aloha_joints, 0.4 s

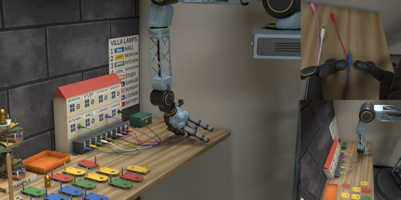R joints 23 82 -3 99 98 -37 81, 442 -382 18, -35 -54 -76, -90 43 11, 16, tips 0 -21 157, 30 125 157, 0 19 160, -30 125 156. Torso joints 826. Base. Camera 234 1792 709, 17 -96 -23, -98 -17 0
[0.400, 1.435, -0.053, 1.731, 1.719, -0.648, 1.422, 0.11, 0.000, -0.021, 0.157, 0.030, 0.125, 0.157, 0.000, 0.019, 0.160, -0.030, 0.125, 0.156, 0.826, 0.000, 0.000, 0.000]

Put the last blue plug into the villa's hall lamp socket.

[0.385, 1.447, -0.070, 1.761, 1.673, -0.624, 1.490, 0.11, 0.000, -0.021, 0.157, 0.030, 0.125, 0.157, 0.000, 0.019, 0.160, -0.030, 0.126, 0.156, 0.826, 0.000, 0.000, 0.000]
